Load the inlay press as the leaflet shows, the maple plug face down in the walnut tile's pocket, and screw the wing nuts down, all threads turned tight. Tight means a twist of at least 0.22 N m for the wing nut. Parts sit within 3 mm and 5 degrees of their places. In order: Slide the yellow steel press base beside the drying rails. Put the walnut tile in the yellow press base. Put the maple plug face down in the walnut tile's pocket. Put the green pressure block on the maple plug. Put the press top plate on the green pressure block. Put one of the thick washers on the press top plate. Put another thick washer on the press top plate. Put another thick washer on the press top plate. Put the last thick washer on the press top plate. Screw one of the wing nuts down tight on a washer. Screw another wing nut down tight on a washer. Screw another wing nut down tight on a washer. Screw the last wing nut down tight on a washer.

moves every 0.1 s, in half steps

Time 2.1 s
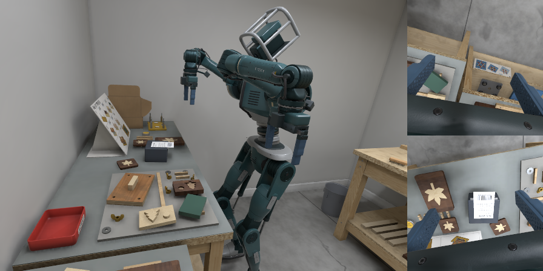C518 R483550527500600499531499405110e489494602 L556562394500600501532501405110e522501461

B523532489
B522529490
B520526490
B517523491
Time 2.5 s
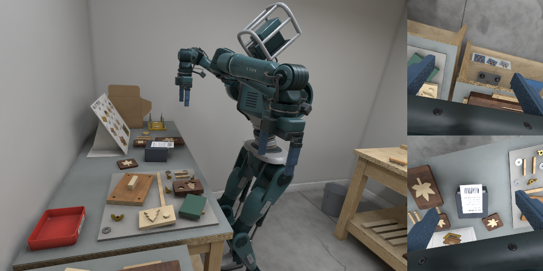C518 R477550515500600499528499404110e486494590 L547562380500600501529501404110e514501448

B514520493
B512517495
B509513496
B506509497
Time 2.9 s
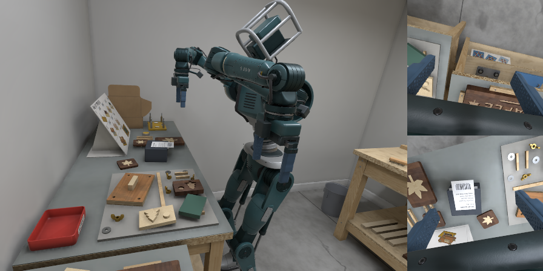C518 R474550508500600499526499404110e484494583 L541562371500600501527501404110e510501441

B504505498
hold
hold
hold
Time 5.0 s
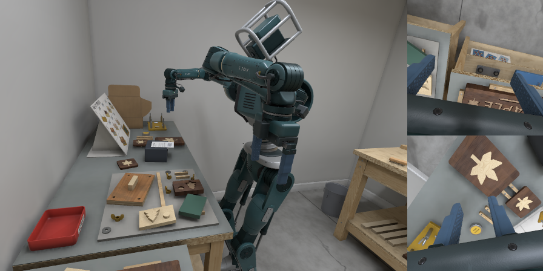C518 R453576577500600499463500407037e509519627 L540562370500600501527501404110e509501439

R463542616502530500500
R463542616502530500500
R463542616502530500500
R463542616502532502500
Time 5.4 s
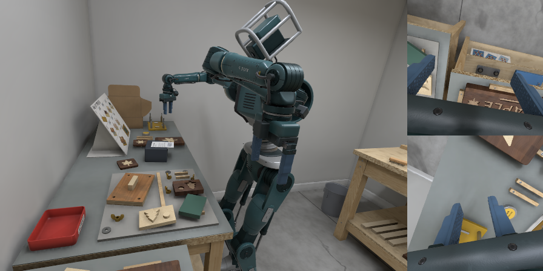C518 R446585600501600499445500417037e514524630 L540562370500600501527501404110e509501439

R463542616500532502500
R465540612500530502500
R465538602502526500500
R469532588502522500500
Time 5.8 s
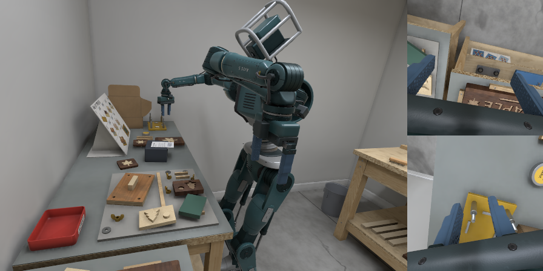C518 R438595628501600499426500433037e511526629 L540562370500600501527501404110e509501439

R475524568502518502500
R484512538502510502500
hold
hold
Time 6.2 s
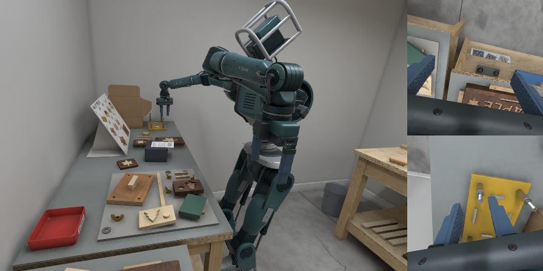C518 R435598638501600500420501440037e507526626 L540562370500600501527501404110e509501439

R498500498
R496504500
R492520498
R486538496500502500500
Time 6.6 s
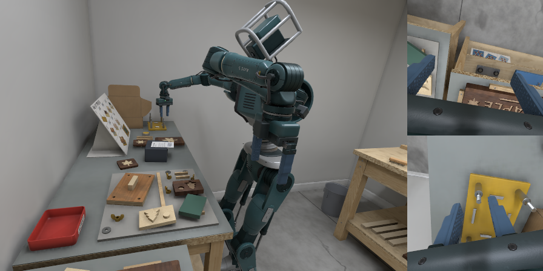C518 R434599638500600500420500440037e506527625 L540562370500600501527501404110e509501439

R488546496
R496546498500500502500
R500548500
R502550502
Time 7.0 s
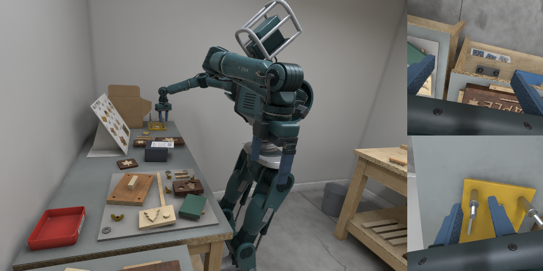C518 R432610637500600500420500440037e502530623 L540562370500600501527501404110e509501439

R500546500
R500536500
R500522500
R500510498
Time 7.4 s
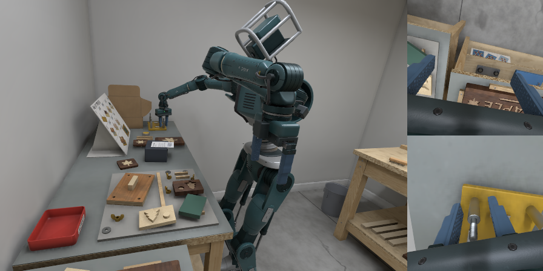C518 R432618637500600500420500440037e500534621 L540562370500600501527501404110e509501439

hold
hold
R500500502500500500463
hold
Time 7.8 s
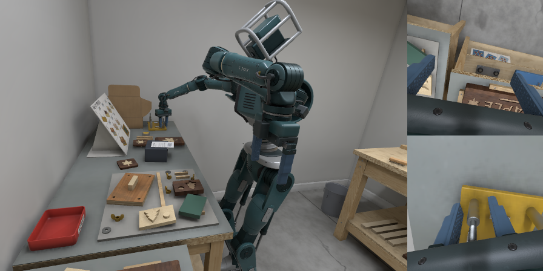C518 R432619637500600500420500440033e500534621 L540562370500600501527501404110e509501439

hold
hold
R498500498
hold
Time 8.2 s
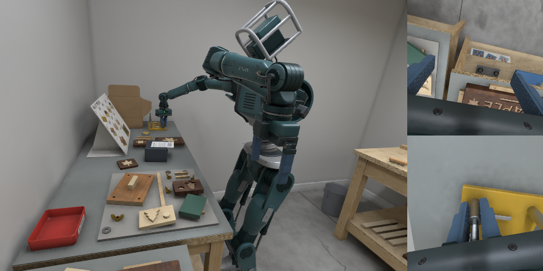C518 R433619637499600500420499441015e500534621 L540562370500600501527501404110e509501439

hold
hold
R508500484
R518500470
R535500450
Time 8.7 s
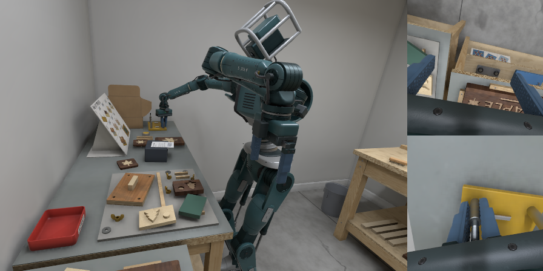C518 R433619637498600500419498441014e502533623 L540562371500600500527500404110e509501439

R547500436
R553498427
R553498427
R545498440
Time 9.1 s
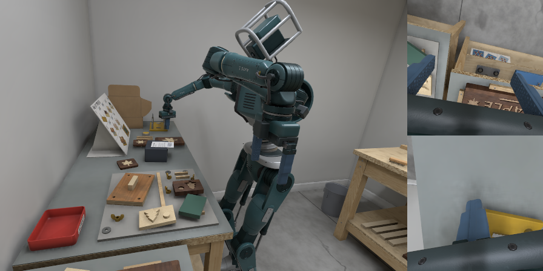C518 R443618623499600501420499440000e510531629 L540562370500600501527501404110e509501439

R530502462
hold
hold
hold
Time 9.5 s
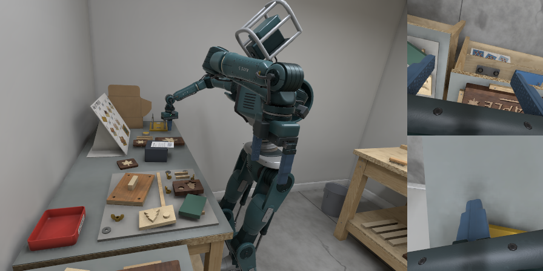C518 R446619618500600500420500441000e513531630 L540562370500600501527501404110e509501439

R498468502500500500510
R496436510500500500508
R486416528500502500500
R476414548
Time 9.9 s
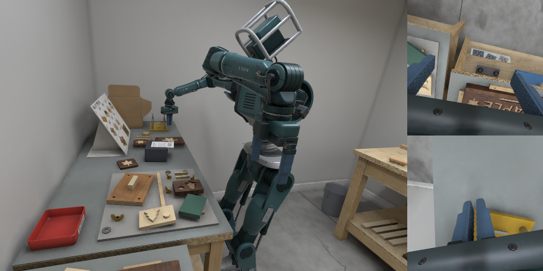C518 R445607621500600500419500441006e516529632 L540562370500600501527501404110e509501439

R461432564
R451456569
R447488557500500498500
R452510542
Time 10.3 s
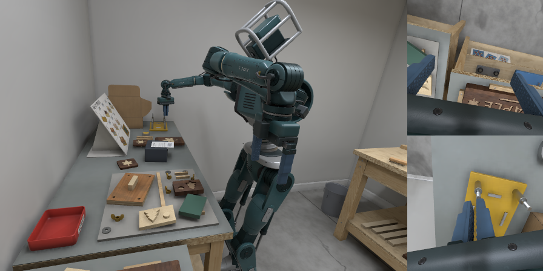C518 R436597634500600499419500441006e509528628 L540562370500600501527501404110e509501439

R470514522
hold
hold
R500500502
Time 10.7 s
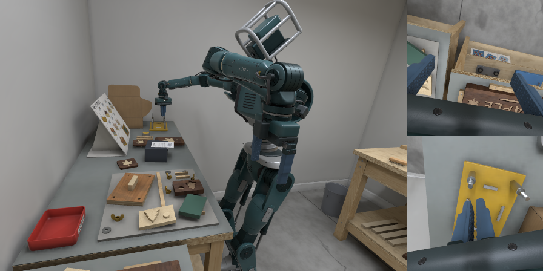C518 R432598637500600500419500441006e504528625 L540562370500600501527501404110e509501439

hold
hold
R502524500500502500500
R502546500
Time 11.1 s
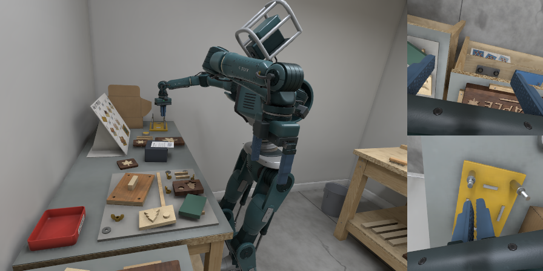C518 R432599637500600500419500441006e504529624 L540562370500600501527501404110e509501439

R502550500
R500544498
R502546498
R502550500e484512488
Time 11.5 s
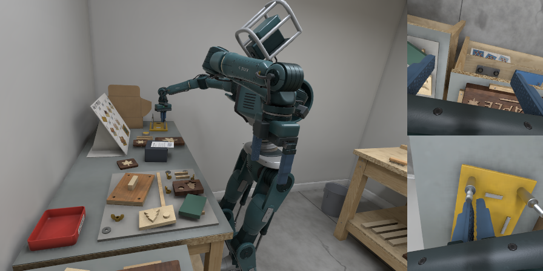C518 R432611637500600500419500442006e502533623 L540562370500600501527501404110e509501439

R500544502
R500532500
R502520496
R504510492
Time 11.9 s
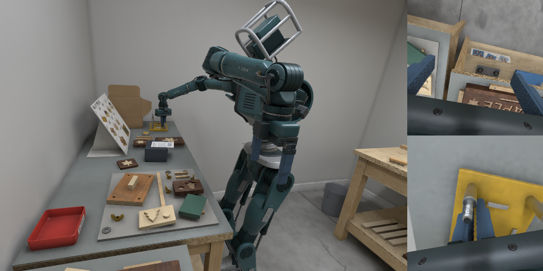C518 R432618637500600500419500442006e500535621 L540562370500600501527501404110e509501439

R508504486
R514500478
R522498462
R535500440
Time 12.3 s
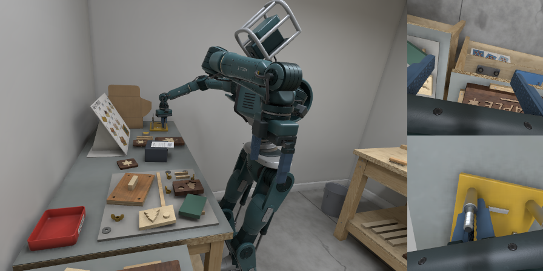C518 R434619634500600500418500442006e503533623 L540561371500600500527500404110e509501439

R541498430
R543498428
R543500426
R545500424
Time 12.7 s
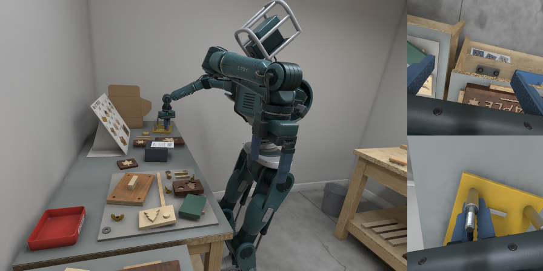C518 R442619623500600501418500442007e510531628 L540561371500600500527500404110e509501439

R545500428
R545500428
R549498427
R549498429
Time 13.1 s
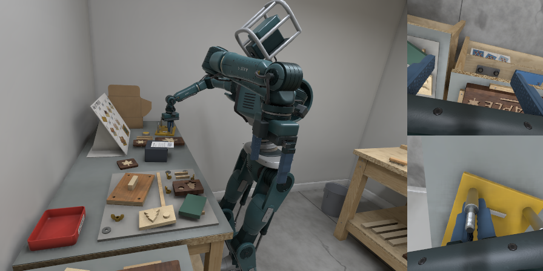C518 R450619611500600500418500442007e514531631 L540562371500600500527500404110e509501439

R549498431
R551498431498498498500
R543498442
R536498452
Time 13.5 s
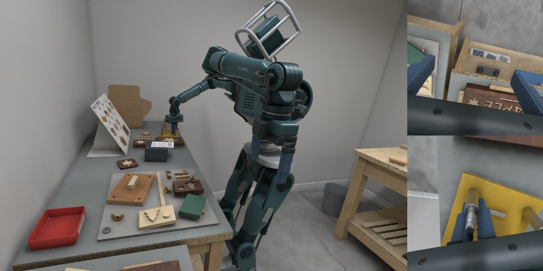C518 R457619601500600500418500442007e517531632 L540562371500600500527500404110e509501439

R524498468
hold
hold
hold
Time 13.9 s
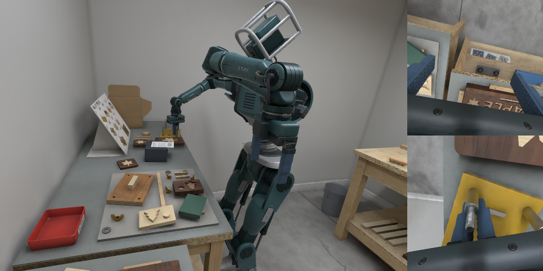C518 R459619598500600500418500442007e518531632 L540562371500600500527500404110e509501439

R500488498
R494472506
R492442510
R494426508
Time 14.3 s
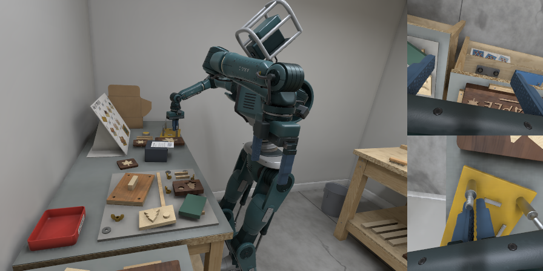C518 R458610599500600500419500442006e520531633 L540562370500600501527501404110e509501439

R498432504
R498446502
R498454500
R500460500
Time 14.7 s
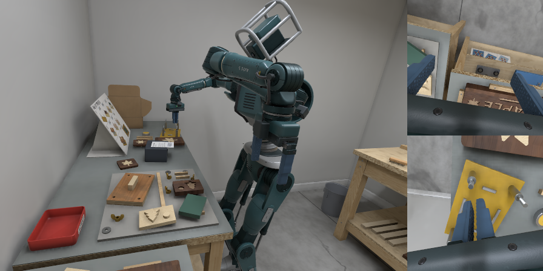C518 R458598599500600500419500442006e523530635 L540562370500600501527501404110e509501439

R500474500
hold
hold
hold
B500502500
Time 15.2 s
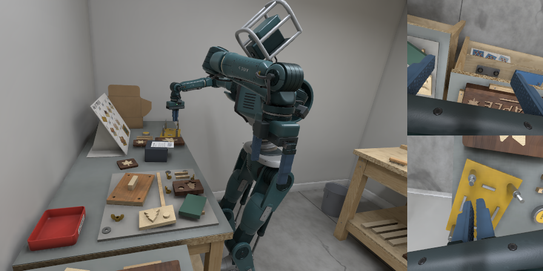C518 R458596599501600500419500442006e523530635 L540562370500600501527501404110e509501439

B502506500
B505511500
B507517500
B509523500
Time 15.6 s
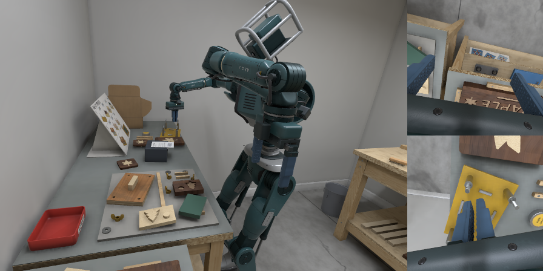C518 R458596595501600500419500442006e523530630 L540562366500600500527500404110e509501435

B511527500
B513531500
B514533500
B514535500
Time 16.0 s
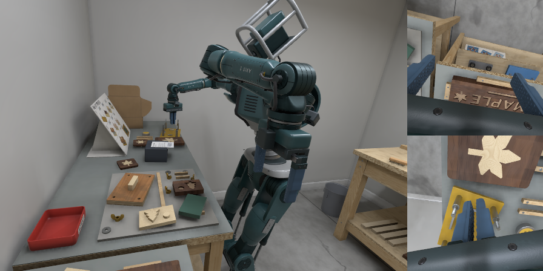C518 R456596581501600500419500442006e521530616 L538562352500600501527501404110e507501421

B514535500
B514535500
B513533500
B512530500
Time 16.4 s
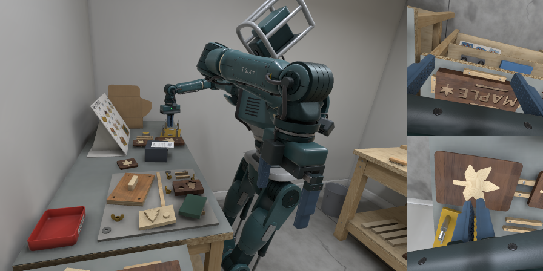C518 R454596564501600500419500442006e519530600 L536562335500600501527501404110e505501404

B511527500
B509522500
B507517500
B505511500
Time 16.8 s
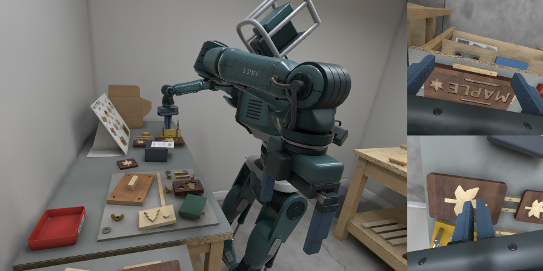C518 R453596554501600500419500442006e518530589 L535562325500600501527501404110e504501393

B502506500
hold
hold
hold
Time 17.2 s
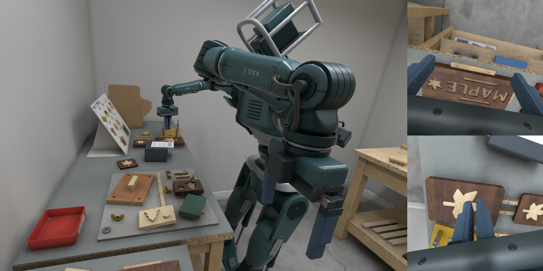C518 R453596552501600500419500442006e518530587 L535562323500600501527501404110e504501392

hold
hold
hold
R512504470500490500515
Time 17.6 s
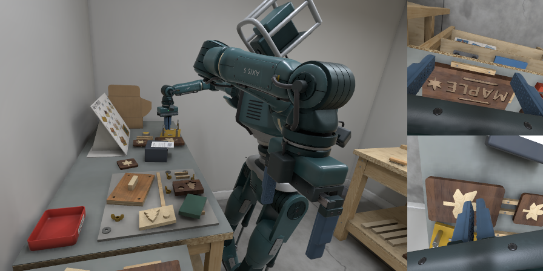C518 R453596552501600500419500441007e518530587 L535562323500600501527501404110e504501392

R525506436500480500530
R535508408500472500500
R539510394500468500530
R543514390500466500500
